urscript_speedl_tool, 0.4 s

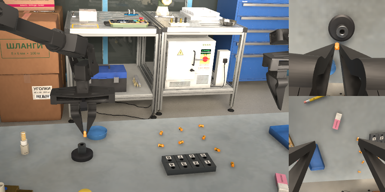R 324 259 605, 4 100 -2, -99 4 -10, 66. L -133 394 704, 1 100 2, -99 1 -13, 7. Camera 1260, 2 39 92, 100 -4 0

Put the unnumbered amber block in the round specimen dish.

speedl(in_tool([0.000, 0.000, 0.000, 0.00, 0.00, 0.00]), a=5) # right
rq_move(0) # right
speedl(in_tool([-0.155, -0.048, 0.021, -0.01, 0.02, 0.00]), a=5) # left
rq_move(242) # left
